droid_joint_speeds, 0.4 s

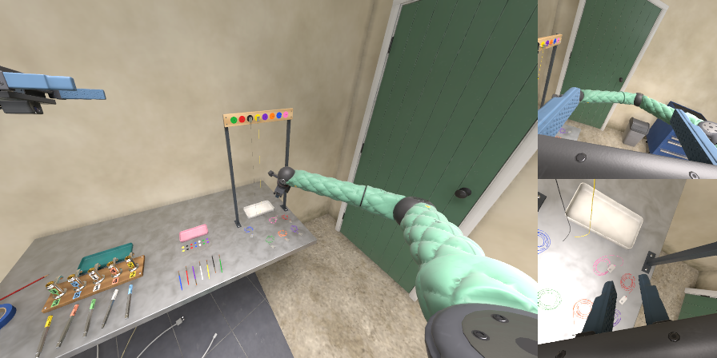R joints 58 54 -65 93 -130 66 -5, 912 -429 241, 51 -6 -86, 58 -71 40, 28. L joints 58 35 -13 115 -61 69 -5, 645 139 819, -2 -100 -7, -98 0 22, 110. Torso joints 841. Camera 142 -43 845, 79 -33 -51, -39 -92 0

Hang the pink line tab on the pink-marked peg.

[-0.14, -0.14, 0.08, -0.23, -0.03, 0.01, 0.58, 0.74, 0.00, 0.00, 0.00, 0.00, 0.00, 0.00, 0.00, 0.00, 0.000]
